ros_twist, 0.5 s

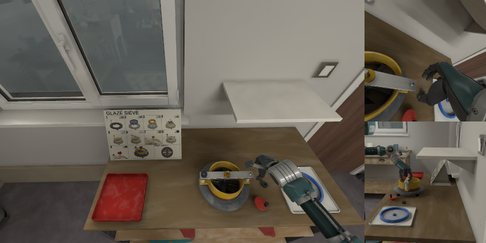R 457 -367 155, 1 0 -100, 94 -35 1, 44, tips 16 17 125, 24 76 125, 6 76 125, -10 41 64, -22 39 59. Base. Camera 133 -9 821, 71 -3 -71, -4 -100 0

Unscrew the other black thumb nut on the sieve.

twist: {linear: {x: 0.007, y: 0.233, z: 0.051}, angular: {x: 0.00, y: 0.00, z: -0.55}}
gripper: {position: 0.044}
thumb: {thumb_x: 0.000, thumb_y: 0.000, thumb_z: 0.000}
index: {index_x: 0.000, index_y: 0.000, index_z: 0.000}
middle: {middle_x: 0.000, middle_y: 0.000, middle_z: 0.000}
ring: {ring_x: 0.000, ring_y: -0.002, ring_z: 0.003}
little: {little_x: 0.000, little_y: 0.000, little_z: 0.000}
cmd_vel: {linear: {x: 0.000, y: 0.000}, angular: {z: 0.000}}
